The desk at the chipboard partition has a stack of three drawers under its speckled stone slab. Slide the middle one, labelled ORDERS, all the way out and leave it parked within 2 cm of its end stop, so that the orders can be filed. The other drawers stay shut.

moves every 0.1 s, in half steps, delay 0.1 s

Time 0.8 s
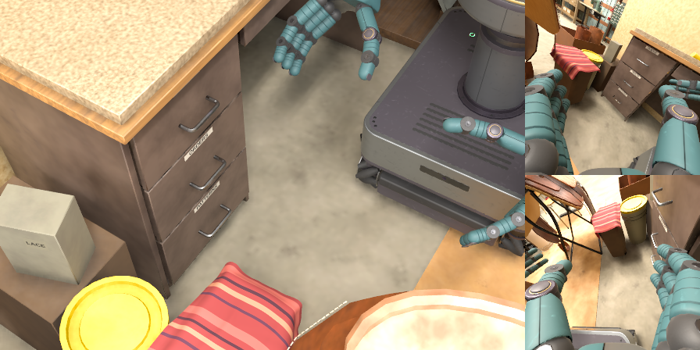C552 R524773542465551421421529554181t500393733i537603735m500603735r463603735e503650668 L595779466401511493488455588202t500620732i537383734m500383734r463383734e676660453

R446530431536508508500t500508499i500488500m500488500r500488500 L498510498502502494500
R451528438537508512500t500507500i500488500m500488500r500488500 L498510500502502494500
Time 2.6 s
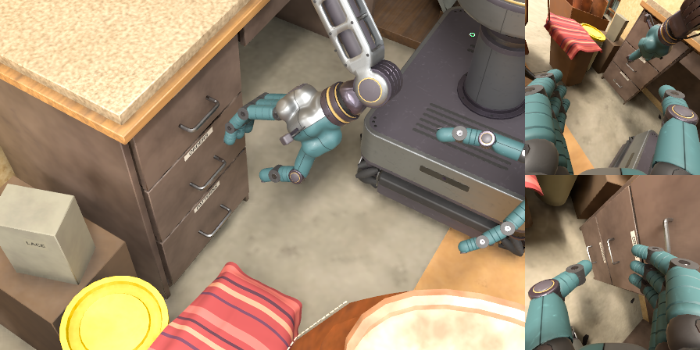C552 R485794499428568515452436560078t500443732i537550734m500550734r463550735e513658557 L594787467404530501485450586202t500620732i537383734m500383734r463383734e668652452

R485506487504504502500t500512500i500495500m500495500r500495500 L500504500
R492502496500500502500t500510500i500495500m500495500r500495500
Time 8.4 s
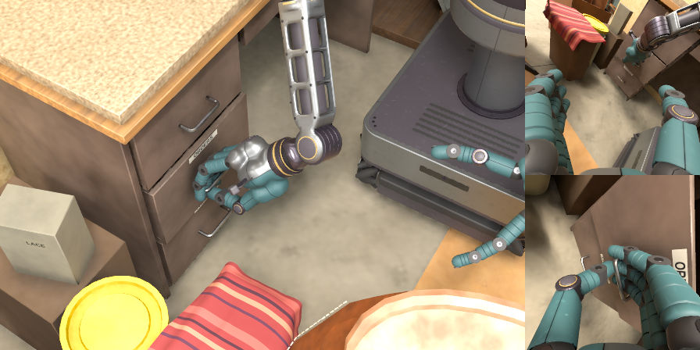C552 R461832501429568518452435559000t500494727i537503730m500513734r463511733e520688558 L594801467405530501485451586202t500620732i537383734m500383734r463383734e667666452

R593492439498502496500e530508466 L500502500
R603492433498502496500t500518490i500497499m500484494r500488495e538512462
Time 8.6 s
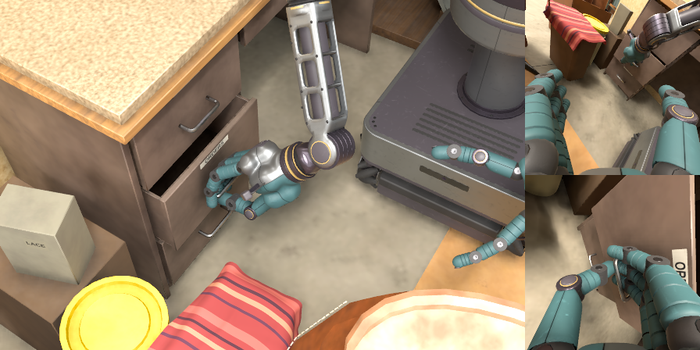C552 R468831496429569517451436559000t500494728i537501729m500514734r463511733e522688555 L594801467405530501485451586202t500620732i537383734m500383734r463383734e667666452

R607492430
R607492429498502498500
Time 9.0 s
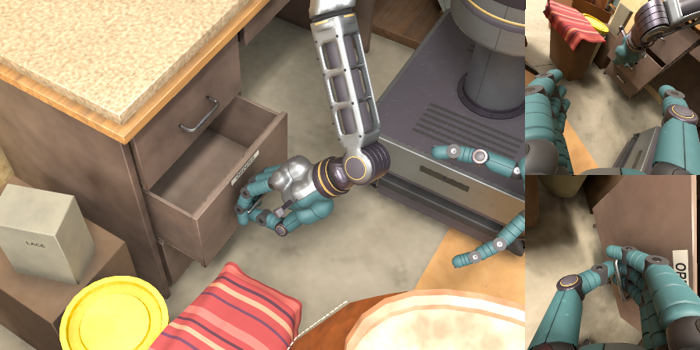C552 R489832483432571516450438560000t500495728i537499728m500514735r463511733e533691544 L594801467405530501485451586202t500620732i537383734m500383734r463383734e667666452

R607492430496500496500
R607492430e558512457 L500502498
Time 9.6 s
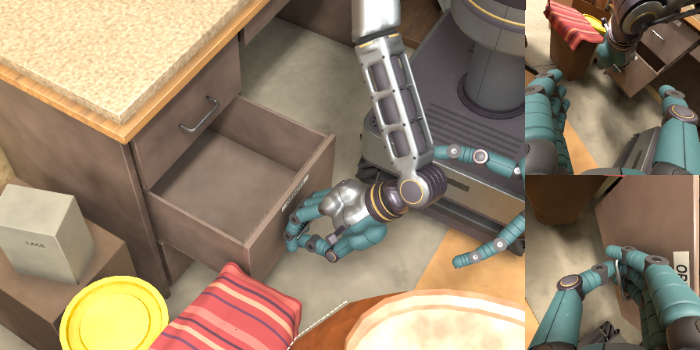C552 R515832466435574514447442562000t500495728i537498728m500514735r463511734e549694534 L594801467405530501485451586202t500620732i537383734m500383734r463383734e667666452

R562492459e537490470
R548492467e529482471
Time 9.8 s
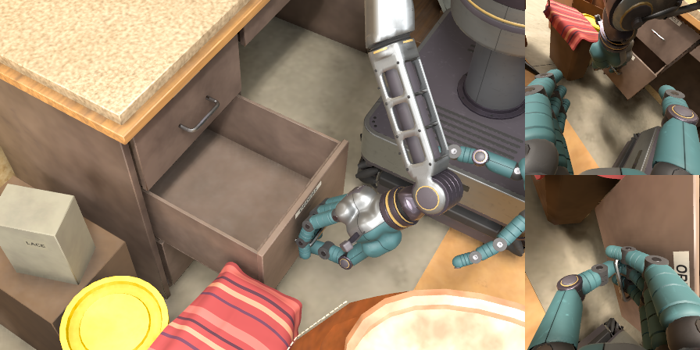C552 R522832461435575514447442562000t500495728i537498728m500513735r463510733e556695529 L594801467405530501485451586202t500620732i537383734m500383734r463383734e667666452

R533492478e515484481
hold
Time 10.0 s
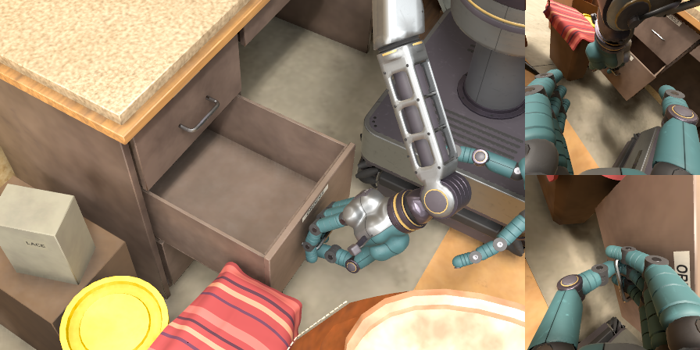C552 R524832460435575513447443562000t500496727i537498728m500513735r463510733e558694528 L594801467405530501485451586202t500620732i537383734m500383734r463383734e667666452

R515490489
hold
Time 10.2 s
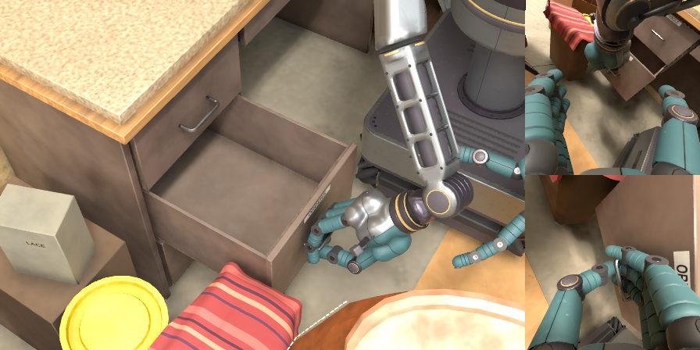C552 R524832460435575513447443562000t500496727i537498728m500513735r463510733e559694527 L594801467405530501485451586202t500620732i537383734m500383734r463383734e667666452

hold
R519490487
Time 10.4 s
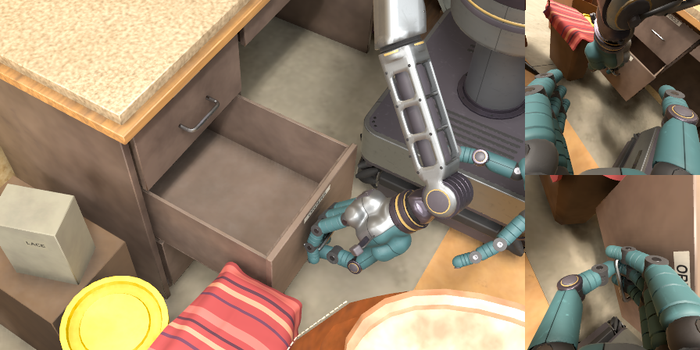C552 R524832459435575513446443562000t500496727i537498728m500513735r463510733e558693527 L594801467405530501485451586202t500620732i537383734m500383734r463383734e667666452

R523490485
R525490483
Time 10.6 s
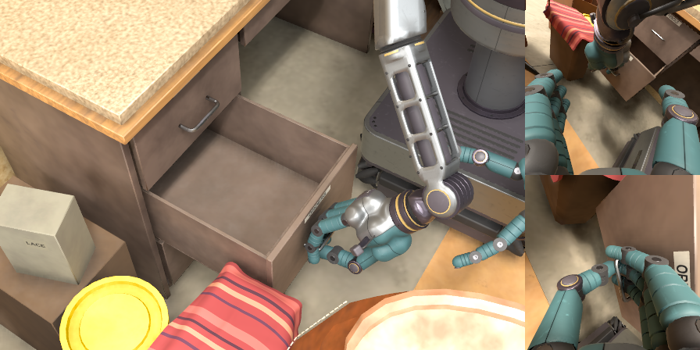C552 R525832459435575513446443562000t500496727i537498728m500513735r463510733e559693527 L594801467405530501485451586202t500620732i537383734m500383734r463383734e667666452

R525490483
R525490483
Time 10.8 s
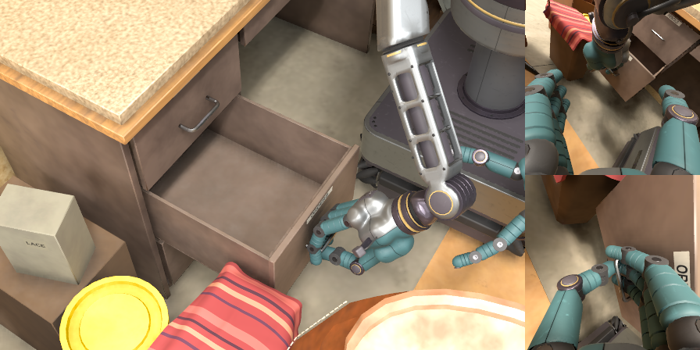C552 R526832458435575513446443562000t500496727i537498728m500513735r463510733e560694527 L594801467405530501485451586202t500620732i537383734m500383734r463383734e667666452

R525490483500502500500
R525490483
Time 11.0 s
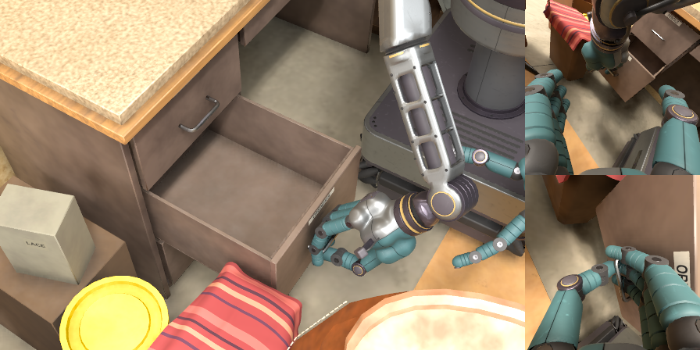C552 R527832458435575513446443562000t500496727i537498728m500513735r463510733e562694526 L594801467405530501485451586202t500620732i537383734m500383734r463383734e667666452

R527490483
R527490483
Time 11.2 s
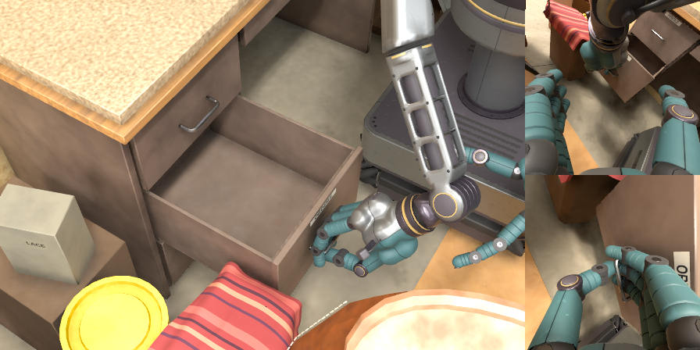C552 R528832457435575513446443562000t500496727i537498728m500513735r463510733e562694526 L594801467405530501485451586202t500620732i537383734m500383734r463383734e667666452

R525490483
R525490483
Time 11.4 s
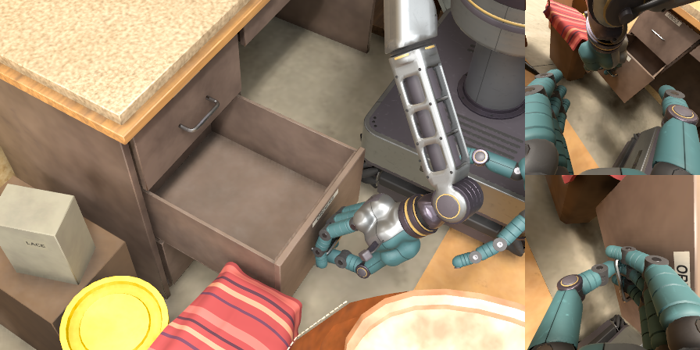C552 R529832457435575513446443562000t500496727i537498728m500513735r463510733e563694525 L594801467405530501485451586202t500620732i537383734m500383734r463383734e667666452

R500500498500500500500
hold
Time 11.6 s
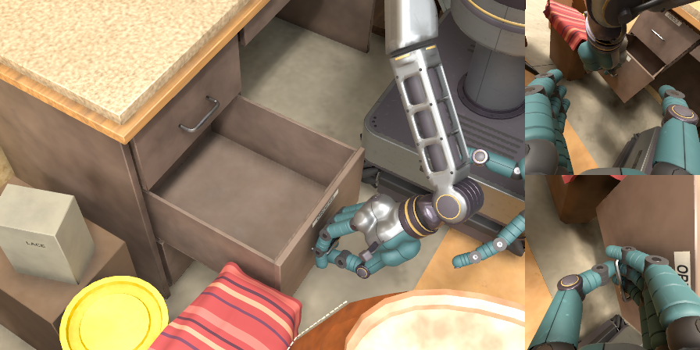C552 R528832457435575512446443562000t500497727i537498728m500514735r463509733e563694526 L594801467405530501485451586202t500620732i537383734m500383734r463383734e667666452

Rt500516491i500499500m500482492
R502498498r500489496
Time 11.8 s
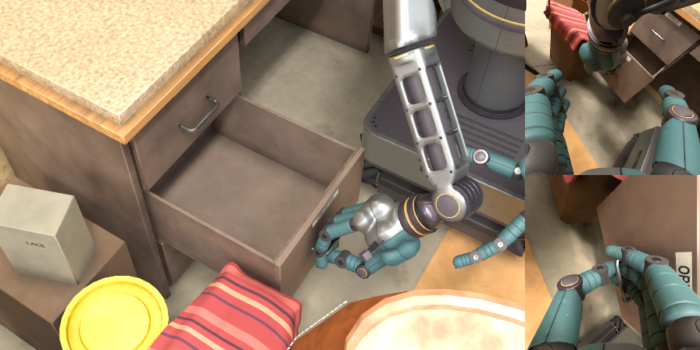C552 R528832457435575512446443561000t500497727i537498728m500514736r463509733e563694526 L594801467405530501485451586202t500620732i537383734m500383734r463383734e667666452

L500500498
R504496498
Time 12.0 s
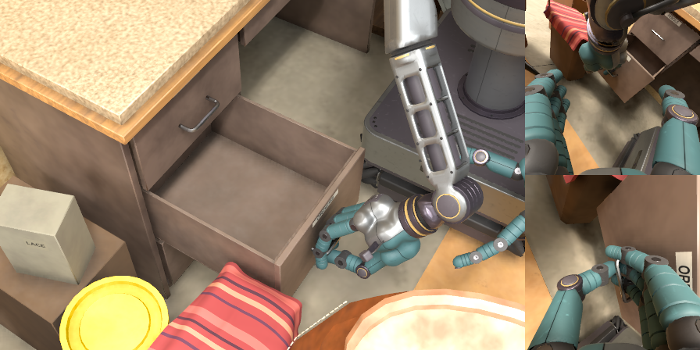C552 R528832457435575512446443562000t500496727i537498728m500515736r463509733e563694526 L594801467405530501485451586202t500620732i537383734m500383734r463383734e667666452

R502496498t500516492 L502502498
Rt500508496m500491496r500494498 L500502500
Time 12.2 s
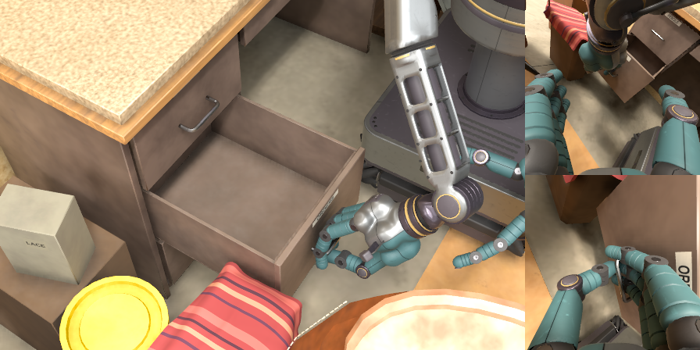C552 R528832457435575512446443562000t500497727i537498728m500515736r463509733e564694525 L594801467405530501485451586202t500620732i537383734m500383734r463383734e667666452

Rt500499500m500501500r500499500
Ri500501500r500501500
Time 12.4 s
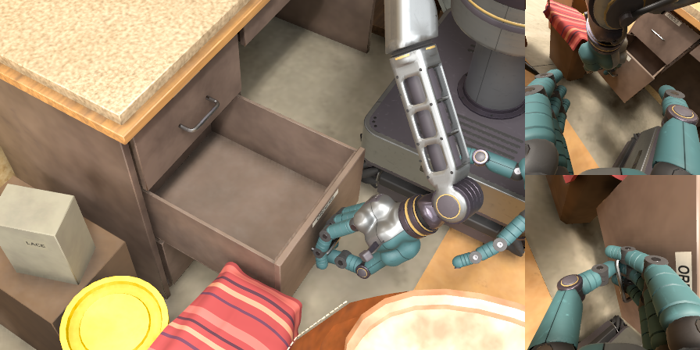C552 R529832457435575512446443562000t500496727i537497728m500515737r463510734e564694525 L594801467405530501485451586202t500620732i537383734m500383734r463383734e667666452

Rt500499499i500503500m500502499r500501499
Rt500499500i500504500m500503499r500501499
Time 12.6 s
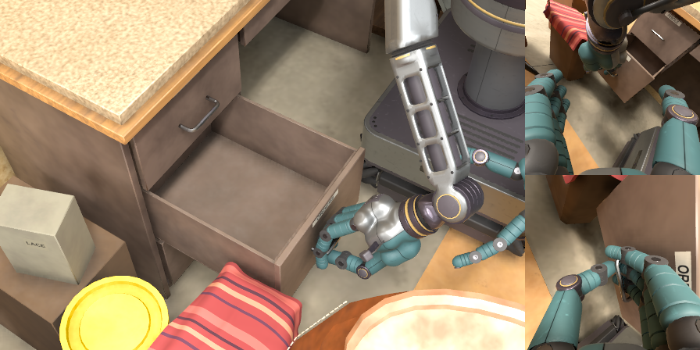C552 R529832456435575512446443562000t500494727i537498728m500516737r463512735e564694525 L594801467405530501485451586202t500620732i537383734m500383734r463383734e667666452

Rt500497500i500504501m500504500r500502499
R500500500t500491502i500512503m500507499r500506499
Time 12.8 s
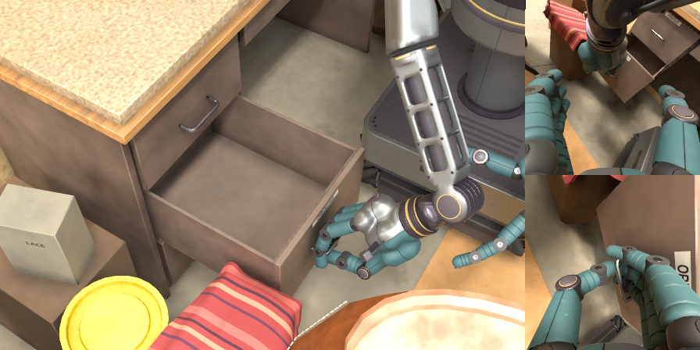C552 R529832456435575513446443562000t500494727i537500728m500516736r463513734e564694525 L594801467405530501485451586202t500620732i537383734m500383734r463383734e667666452

Rt500488504i500514505r500507500
Rt500489504i500515505m500506499r500506500
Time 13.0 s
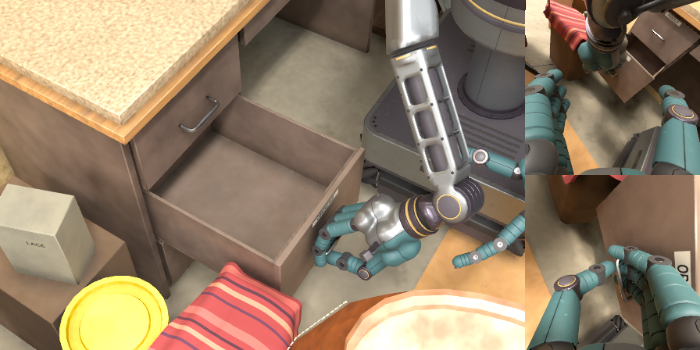C552 R529832456435575513446443562002t500487729i537508731m500517735r463517733e564695525 L594801467405530501485451586202t500620732i537383734m500383734r463383734e667666452

Ri500512505m500505499r500504501
R500494500t500493501i500516504m500509499r500508501
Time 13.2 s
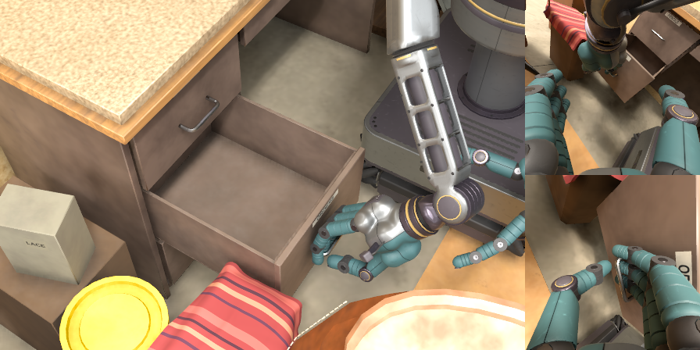C552 R529832456435575513447443562007t500482731i537513733m500517734r463518733e565695525 L594801467405530501485451586202t500620732i537383734m500383734r463383734e667666452

R500488500t500497501i500512503m500507500r500506502
R502480500t500493501i500517503m500512500r500511502
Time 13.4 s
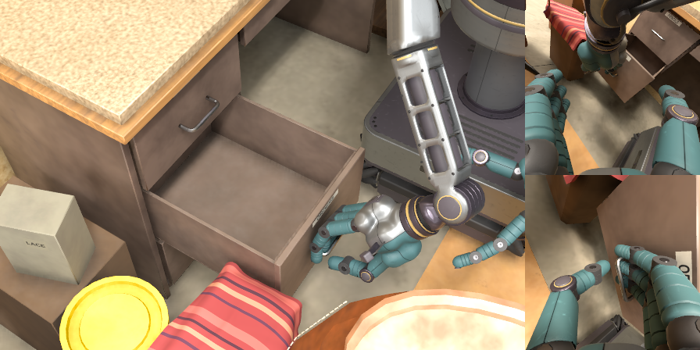C552 R529832456435575513446443562013t500479731i537518734m500520734r463520734e565695525 L594801467405530501485450586202t500620732i537383734m500383734r463383734e667666452

R500474498t500497500i500513502m500508499r500506501
R502468496t500493500i500518502m500512499r500511501
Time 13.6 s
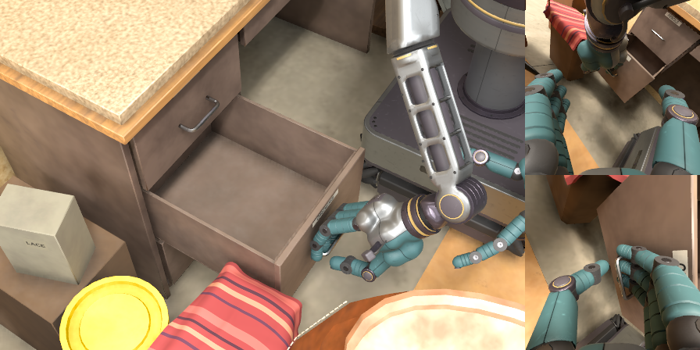C552 R530830456435575513446443562020t500476732i537522735m500524735r463524735e564694525 L594801467405530501485450586202t500620732i537383734m500383734r463383734e667666452

R504464494t500498500i500512501m500507499r500505500
R513462489t500493500i500516500m500511500r500508499
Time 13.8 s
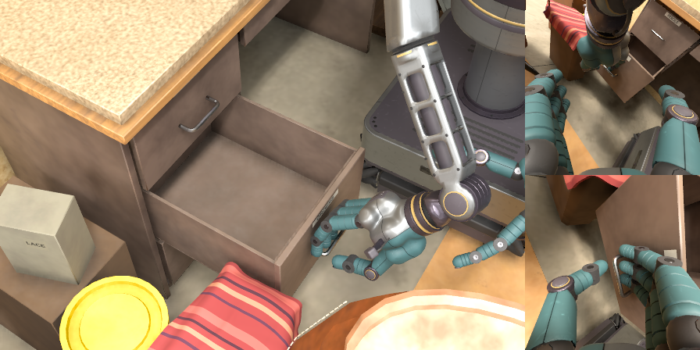C552 R531827455434574513447442562027t500474732i537528735m500528733r463530735e563692524 L594801467405530501485451586202t500620732i537383734m500383734r463383734e667666452

R521460483t500496500i500511500m500507500r500501499
R535460476t500492500i500513500m500504501r500503500
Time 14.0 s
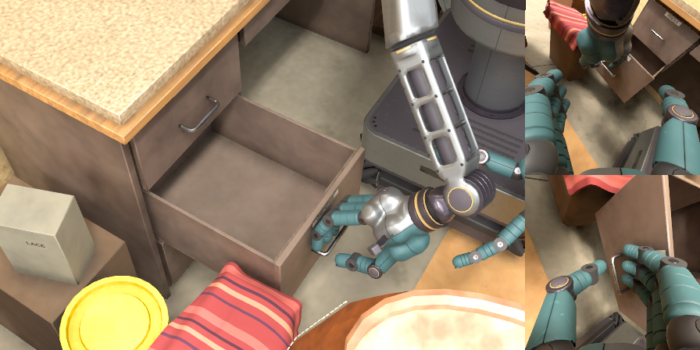C552 R533821454435575512446443562037t500470732i537539735m500535733r463533735e560687523 L594801467405530501485451586202t500620732i537383734m500383734r463383734e667666452

R543460470t500495500i500498500m500498501r500499500
R547466470t500491500i500498499m500502501r500505500 L500500498
